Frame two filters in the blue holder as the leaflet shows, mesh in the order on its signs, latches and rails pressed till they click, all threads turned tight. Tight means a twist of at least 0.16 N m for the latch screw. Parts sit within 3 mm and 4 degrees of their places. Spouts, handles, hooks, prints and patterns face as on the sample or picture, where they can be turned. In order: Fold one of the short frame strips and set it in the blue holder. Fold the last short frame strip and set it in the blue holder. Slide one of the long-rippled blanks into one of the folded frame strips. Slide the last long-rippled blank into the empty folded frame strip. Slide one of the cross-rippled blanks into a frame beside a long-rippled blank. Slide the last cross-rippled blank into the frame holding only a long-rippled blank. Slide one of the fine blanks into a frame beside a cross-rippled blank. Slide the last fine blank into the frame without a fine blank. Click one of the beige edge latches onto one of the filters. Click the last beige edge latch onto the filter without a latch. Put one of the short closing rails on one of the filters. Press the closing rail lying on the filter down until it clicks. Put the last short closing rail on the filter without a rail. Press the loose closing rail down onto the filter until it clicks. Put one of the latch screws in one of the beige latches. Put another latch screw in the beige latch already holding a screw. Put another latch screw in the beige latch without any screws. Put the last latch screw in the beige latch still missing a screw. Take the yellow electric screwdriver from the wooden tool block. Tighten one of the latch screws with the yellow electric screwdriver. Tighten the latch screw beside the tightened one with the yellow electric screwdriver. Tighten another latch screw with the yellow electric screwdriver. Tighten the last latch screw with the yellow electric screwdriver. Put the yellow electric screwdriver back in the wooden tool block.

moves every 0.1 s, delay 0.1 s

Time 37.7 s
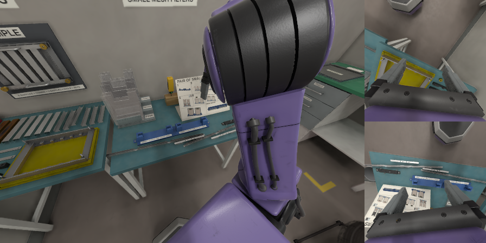C545 R534572367500600500420500440094e519508284 L356584270500600500420500440094e424511225 E463545

hold
R500498500 L500498500
R500492500e500492500 L500492500e500492500
R500483500e500483500 L500483500e500483500
R500474500e500475500 L500474500e500475500
R501468499e501472499 L500468499e500472499
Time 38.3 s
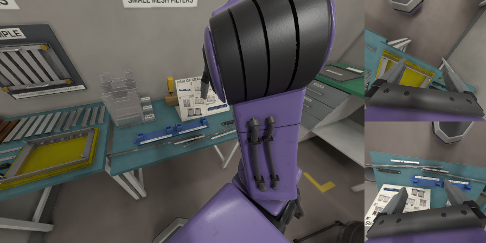C545 R534572367500600500420500440094e519508284 L356583270500600500420500440094e425511225 E463545

R501468499e501472499 L500468499e500472499
R500470500e501472500 L500470500e500473499
R500472500e501473500 L500472500e500473500
R500473500e500473500 L500473500e500473500
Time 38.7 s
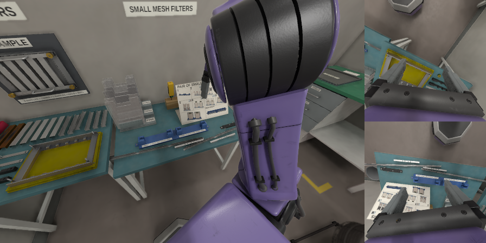C545 R534570367500600500420500440094e519507284 L356582270500600500420500440094e425510225 E463545

R500474500e500473500 L500474500e500473500
R500474500e500473500 L500474500e500473500
R500475500e499473501 L500476500e500473501
R500480500e498475501 L500480500e500475502
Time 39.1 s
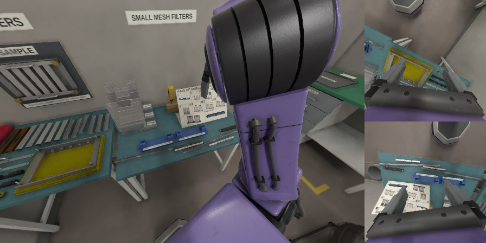C545 R534571367500600500420500440094e519507284 L356582270500600500420500440094e425510225 E463545

R500488500e498483501 Le500483501
hold
hold
L500499500
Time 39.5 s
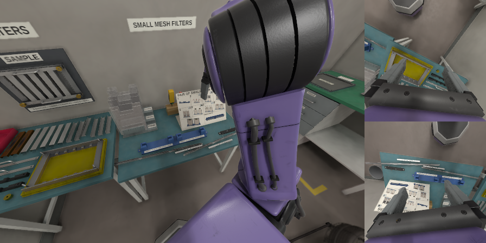C545 R534572367500600500420500440094e519508284 L356584270500600500420500440094e424511225 E463545

hold
hold
hold
B500500498
B500500491
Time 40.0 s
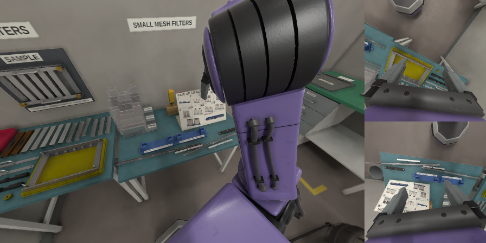C545 R534572367500600500420500440094e519508284 L356584270500600500420500440094e424511225 E463545

B500500479
L501499501 B500500466
R503501501 L502499502 B500500455
B500500446
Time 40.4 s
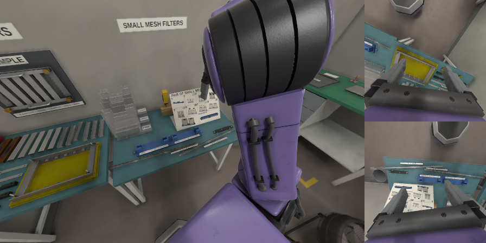C545 R534572367500600500420500440094e519508285 L356584271500600500420500440094e425511225 E463545

B500500438
L501500501 B500500431
R501499499 B500500425
B500500421
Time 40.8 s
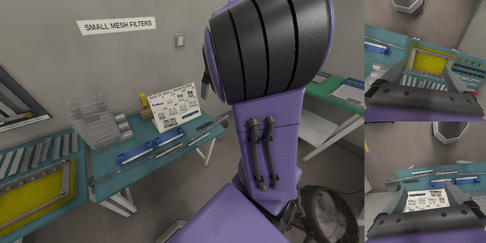C545 R534572367500600500420500440094e519508285 L356584271500600500420500440094e425511226 E463545

B500500420
B500500419
L500499500 B500500421
B500500424
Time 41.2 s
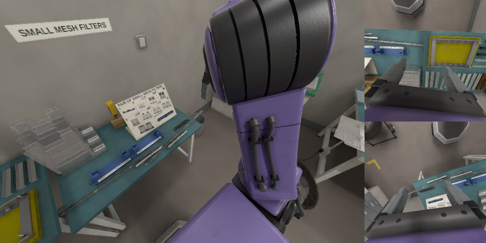C545 R534572367500600500420500440094e517508285 L356584271500600500420500440094e424511223 E463545

B500500429
L500500499 B500500436
B500500444
B500500454
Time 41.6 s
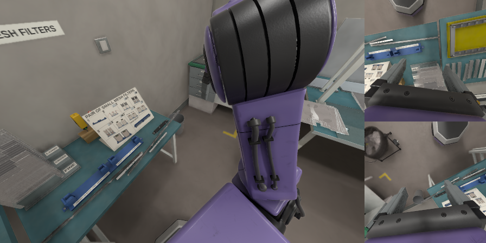C545 R534572367500600500420500440094e517508284 L356584271500600500420500440094e424511224 E463545

L499500498 B500500464
R498500499 B500500476
L499500498 B500500488
R497500500 L499500498 B503500497
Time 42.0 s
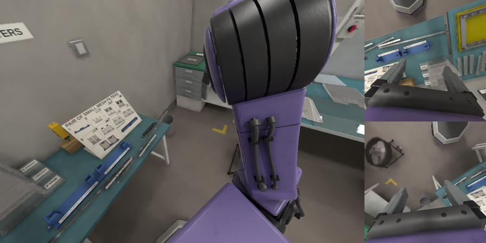C545 R534572366500600500420500440094e518508284 L356584271500600500420500440094e424511225 E463545

R498499500 B512500500
B525500500
B537500500
B547500500
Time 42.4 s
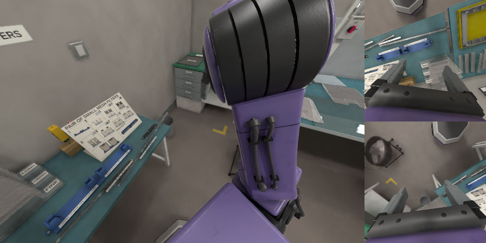C545 R533572367499600501420500440094e519508285 L356583271500600501420500440094e425511225 E463545

B556500500
B562500500
L499500500 B565500500
B566500500
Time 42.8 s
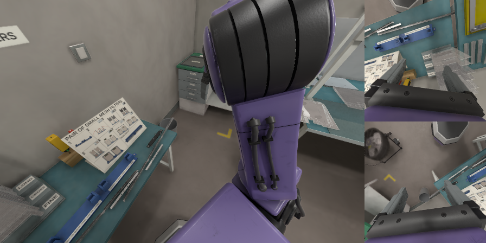C545 R534572367500600500420500440094e521508282 L356584271500600500420500440094e426511223 E463545

B565500500
B561500500
B555500500
B546500500
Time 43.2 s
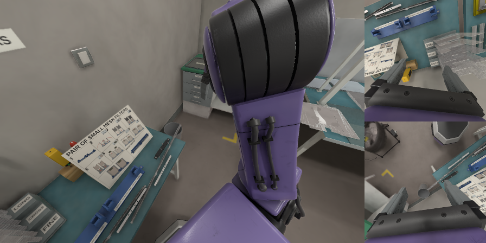C545 R534572366500600500420500440094e519508284 L356584270500600500420500440094e425511225 E463545

B535500500
B523500500
B511500500
B503500506
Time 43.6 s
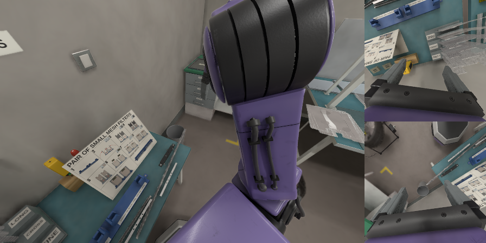C545 R534572366500600500420500440094e520508283 L356584270500600500420500440094e425511224 E463545

B500500519
R500499498 L501499497 B499500535
L498501498 B500500550
R496500500 B500500561
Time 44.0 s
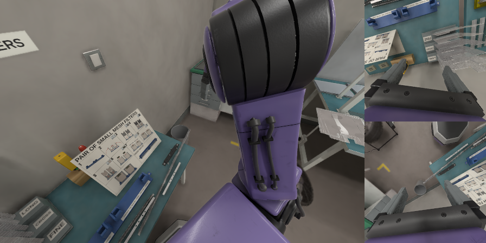C545 R533572367500600500420500440094e518508284 L356583270500600500420500440094e424511225 E463545

R497500500 B500500569
L499500498 B500500573
B500500573
B500500570
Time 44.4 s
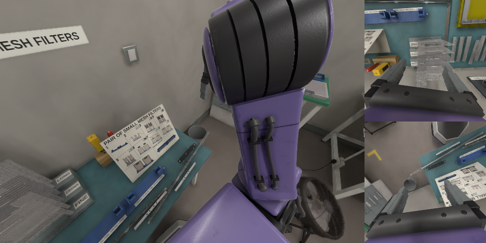C545 R533572367500600500420500440094e521508284 L356584270500600500420500440094e425511227 E463545

B500500563
B500500554
L501500501 B500500540
R502500500 L502499501 B500500525
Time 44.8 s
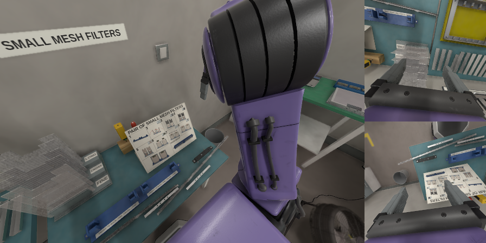C545 R533572367500600500420500440094e520508284 L356584270500600500420500440094e425511226 E463545

L502499502 B500500510
R503500500 L502499503
hold
R501500500
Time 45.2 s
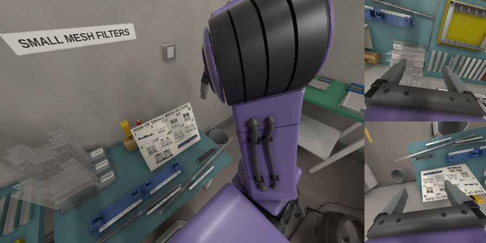C545 R533572367500600500420500440094e518508284 L356584270500600500420500440094e424511225 E463545

hold
hold
hold
hold
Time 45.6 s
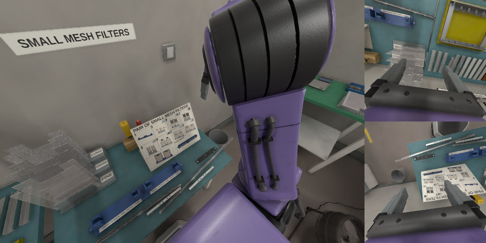C545 R534572367500600500420500440094e519508284 L356584270500600500420500440094e425511225 E463545

hold
L502503499500500499500
L505509498499500496500
L511518497499500492500e487502494
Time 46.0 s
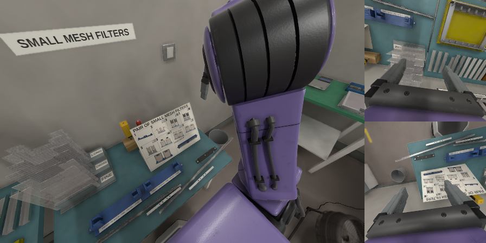C545 R533572367500600500420500440094e519508284 L356584270501600500420500440094e424511225 E463545

L518527495498500487500e479504489
L526535493497500483500e472506484
L534540492496501479500e466510481
L542542491496502477500e461513478
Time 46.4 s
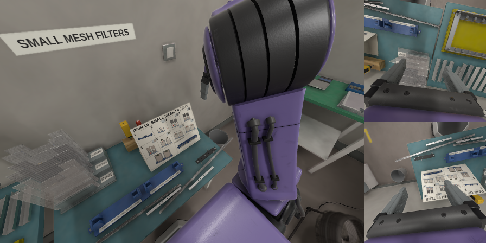C545 R533572367500600500420500440094e519508284 L362593269516599497421511440094e419512222 E463545

L549540491496504475500e457518473
L555535490497506474500e455522469
L559528489498508473500e453528465
L560519487498510474500e454533461
